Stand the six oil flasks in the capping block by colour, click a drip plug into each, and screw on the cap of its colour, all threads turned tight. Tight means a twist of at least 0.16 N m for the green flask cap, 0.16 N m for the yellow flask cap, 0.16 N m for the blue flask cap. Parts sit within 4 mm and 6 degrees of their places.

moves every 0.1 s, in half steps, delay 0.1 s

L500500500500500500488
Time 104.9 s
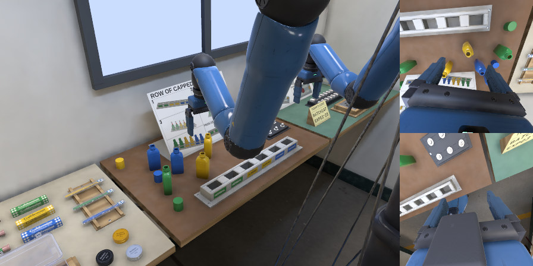C530 R609628543500600500590500544094e624591467 L500628480500600500410500456094e525595408

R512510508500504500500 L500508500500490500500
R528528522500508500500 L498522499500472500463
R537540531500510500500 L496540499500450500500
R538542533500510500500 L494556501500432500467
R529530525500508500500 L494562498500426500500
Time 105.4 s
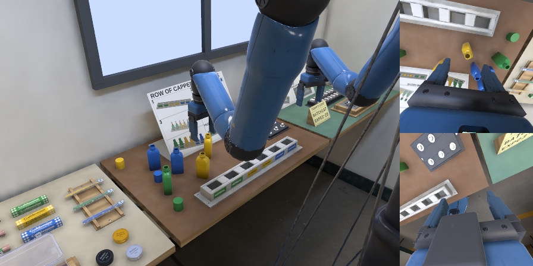C530 R615635548500600500592500539094e625590469 L500635480500600500426500432066e525596407

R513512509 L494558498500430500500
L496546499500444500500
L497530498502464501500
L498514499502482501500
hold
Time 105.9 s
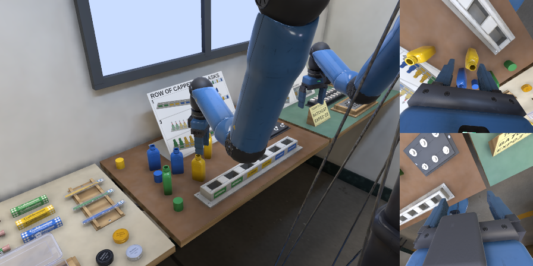C530 R618638550500600500593500537094e627589471 L498648480500600500469500405054e525596405

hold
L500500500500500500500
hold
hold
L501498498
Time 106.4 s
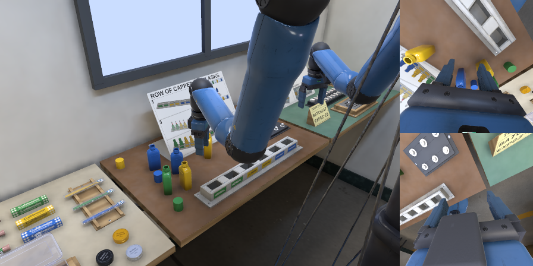C530 R618638550500600500593500537094e627589471 L498648480500600500470500404054e525596405

hold
L499498497500496500504
L491496489500480500500
L481492475498460499513
L468488461498436499500
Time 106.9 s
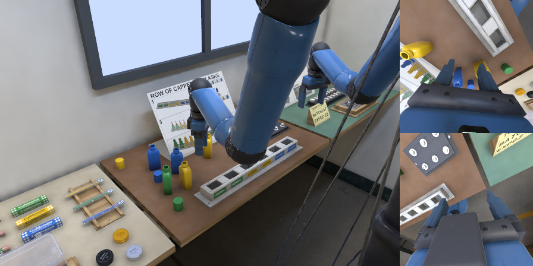C530 R618638550500600500593500537094e627589471 L497648478500600499481499402054e525597404

L457488453500420500514
L448498452500420500500
L448506459500430500500
L461510473502450501500
L474512485502470501500
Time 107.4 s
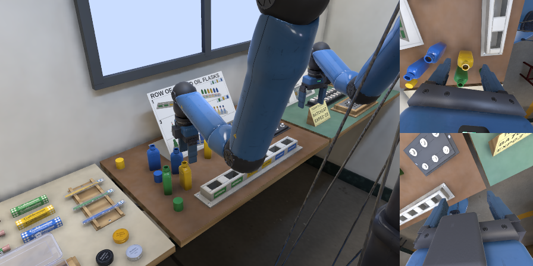C530 R618637550500600500593500537094e627589471 L485647466501600500547499412070e524598398

L487506494
L497500498499498502500
hold
hold
L500500500
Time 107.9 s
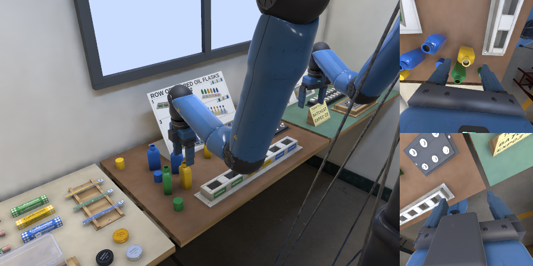C530 R618638550500600500593500537094e627589471 L482648465500600500554500416070e523598397

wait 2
L500500500
L500510500500498500500
L502522501500498500495
L502544501500498500500
L500562500500498500491
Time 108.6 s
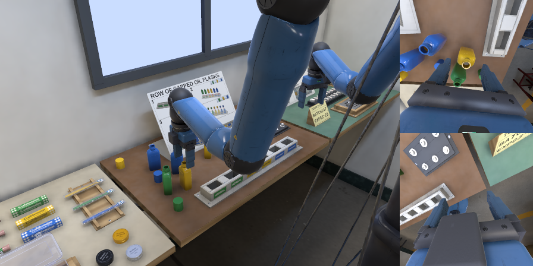C530 R618638550500600500593500537094e627589471 L483654466500600500555500417065e524598397

L500566500
L499558502
L500540500
L500522500
L501508498
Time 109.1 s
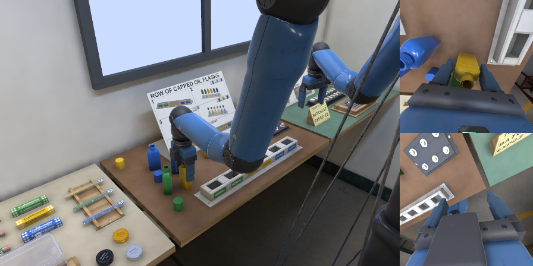C530 R618638550500600500593500537094e627589471 L482667466500600500556500417061e523598398

hold
L501500498500500500480
L500500500
hold
hold
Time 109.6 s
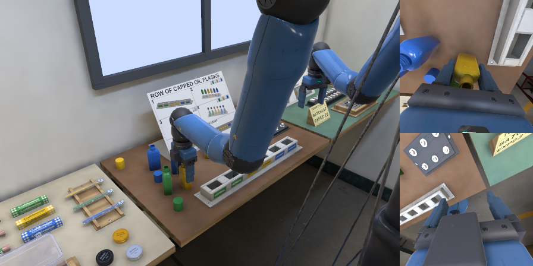C530 R618638550500600500593500537094e627589471 L483667466500600500556500417050e523598398

hold
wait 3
L500484500
L505466503500506500500
L531450519502536501500
L562440533502566501500
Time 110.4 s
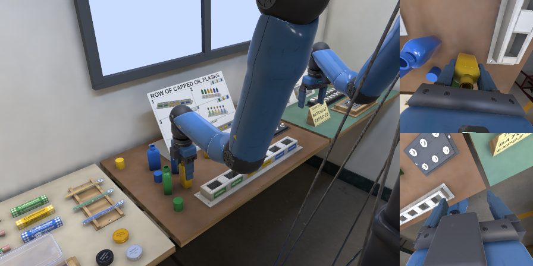C530 R618638550500600500593500537094e627589471 L483664466500600500554500416050e524598397

L586442545501572503500
L602450553501570503500
L611460555500564500500
L615470552498560499500
L620480549498558499500
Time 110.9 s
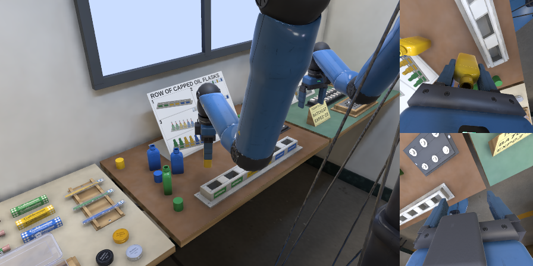C530 R618638550500600500593500537094e627589471 L507650478498600501494501400050e529598401

L622490545498556499500
L623502544498556499500
L621510543499554497500
L614518540499550497500
L600522535499542497500
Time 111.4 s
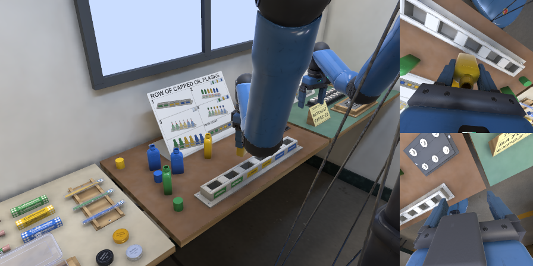C530 R618637550500600500593500537094e627589471 L540649491499600500444500417050e537595411

L571518524501530498500
L543510515501518498500
L520504506501510498500
hold
hold
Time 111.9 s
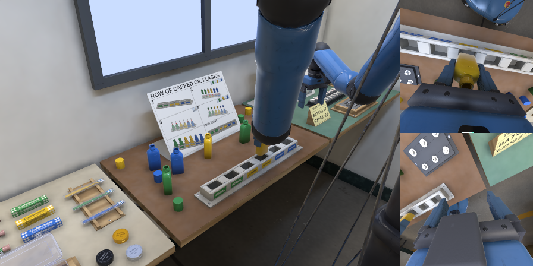C530 R618638550500600500593500537094e627589471 L557653497500600500424500435050e542591418

hold
hold
L501506498
L499516497499498502500
L499526497
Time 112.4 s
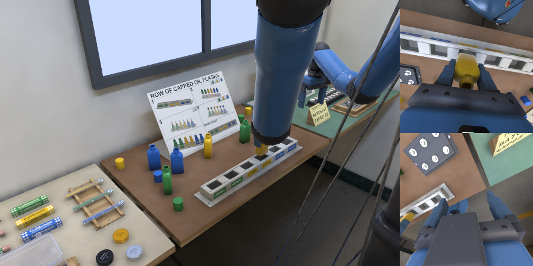C530 R618638550500600500593500537094e627589471 L557653497500600500424500435050e542592418

L501532498500500500500
L501538498
L500542500
L500530500
L498516499
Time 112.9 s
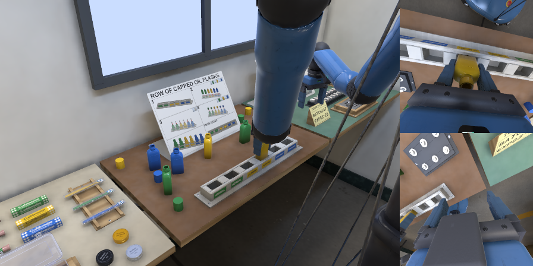C530 R618638550500600500593500537094e627589471 L557664496500600499425499434050e543591419

L498506499
hold
hold
L500500500500500500511
hold
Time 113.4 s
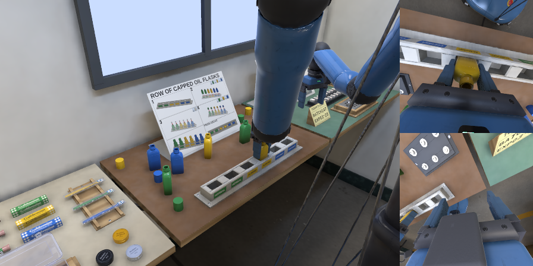C530 R618638550500600500593500537094e627589471 L557665496500600500425500434050e543591419

hold
hold
L501490498
L501472498
L500452500
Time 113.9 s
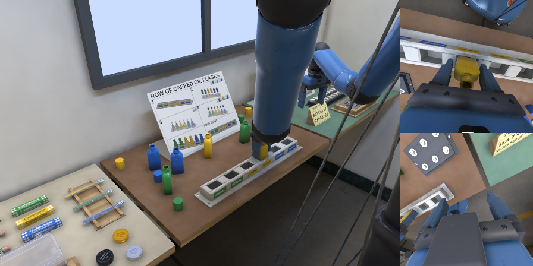C530 R618638550500600500593500537094e627589471 L557664496500600500425500434061e543591419

L500432500
L490420500501490498500
L473418503502472497500
L444434503503458495496
L410460496502452497500
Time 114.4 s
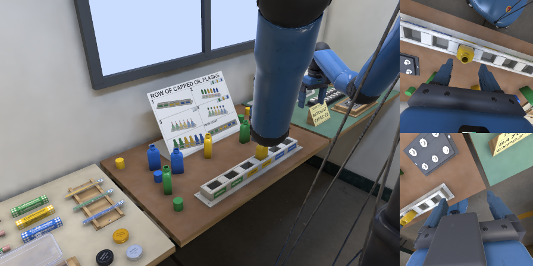C530 R618638550500600500593500537094e627589471 L553644497502600502434503425061e541592417

L388482490499454497495
L381496489498458499500
L383506487497462501500
L384510485497466501500
L387510485499468502500
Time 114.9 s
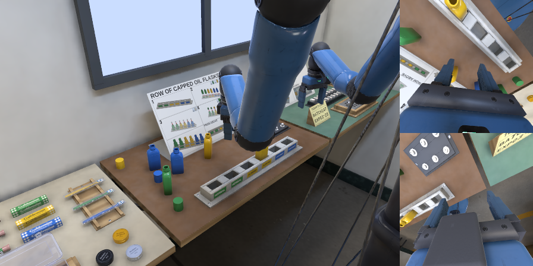C530 R618637550500600500593500537094e627589471 L519642494503600502473503404056e529593414

L384512485498470503500
L384514485496470502500
L384514485498470503500
L388514486498472503500
L398514486499474502500
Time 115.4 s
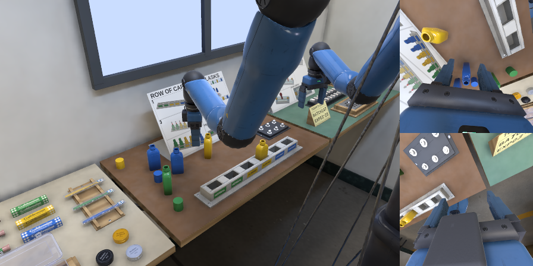C530 R618638550500600500593500537094e627589471 L490645490501600501498501400056e521592415

L419510490499480502500
L447508492499488502500
L472502495501492503500
L491500499
hold
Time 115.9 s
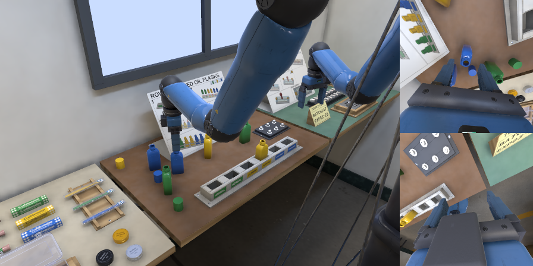C530 R618638550500600500593500537094e627589471 L474648488500600500513500401056e513589418

hold
hold
hold
L500508500500504500500
L502522501500506500493
L502544501500504500500
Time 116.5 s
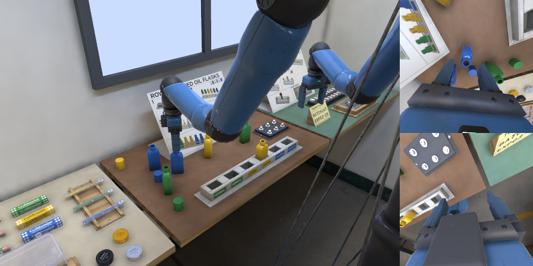C530 R618638550500600500593500537094e627589471 L474649488500600500512500401056e513589418

L502562501500504500489
L500566500
L500558500
L501540498
L500522500
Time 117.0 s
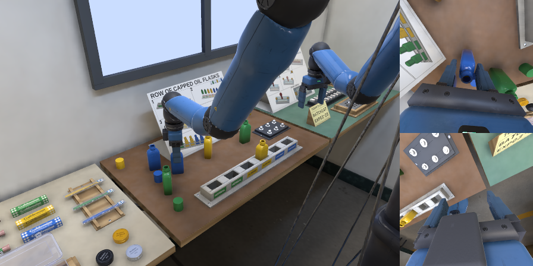C530 R618638550500600500593500537094e627589471 L474665488500600499509499400045e512587420

L500508500
hold
hold
L500500500500500500479
hold
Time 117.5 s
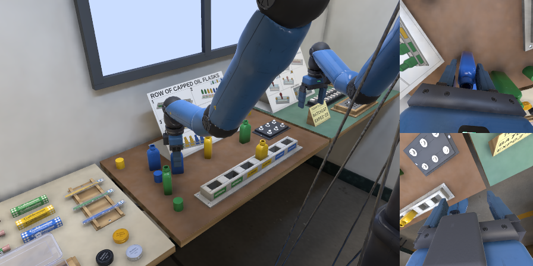C530 R618638550500600500593500537094e627589471 L474667488500600500509500400045e511587421

hold
L500498500
hold
hold
hold
hold
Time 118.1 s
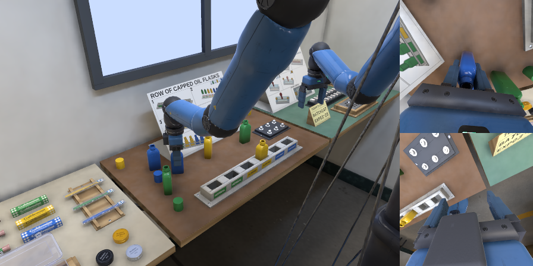C530 R618638550500600500593500537094e627589471 L474667488500600500509500400034e511587421

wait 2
L500486500
L507470500500498500500
L543454508500488500500
L583446514498480499500
L606452520498478499500
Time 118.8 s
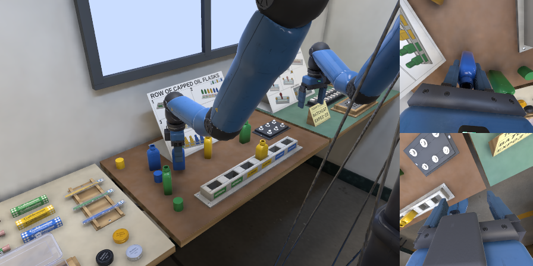C530 R618638550500600500593500537094e627589471 L480660489500600500515500401034e517590418

L613462522499480497500
L614468528501482498500
L614474532501484498500
L611480540501484498500
L611484547501486498500
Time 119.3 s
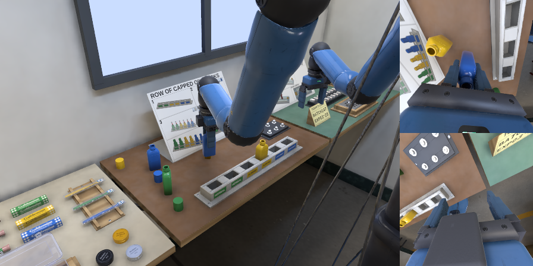C530 R618638550500600500593500537094e627589471 L508651496500600500531500405034e526591418

L608486551504486498500
L607488552506486499500
L611492550504484501500
L612496546503484499500
L614502535501482498500
